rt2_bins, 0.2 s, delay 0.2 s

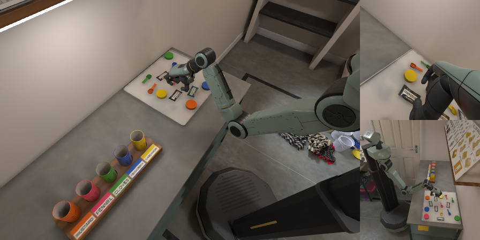R 596 291 72, -1 0 -100, 76 65 -1, 29, tips 22 23 129, 22 90 131, 8 52 90, -13 48 80. Base. Camera -75 526 822, 52 -20 -83, -31 -95 4

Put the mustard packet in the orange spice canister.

0 129 126 123 128 128 128 190 128 128 128 128 128 128 128 128 128 128 128 128 128 128 128
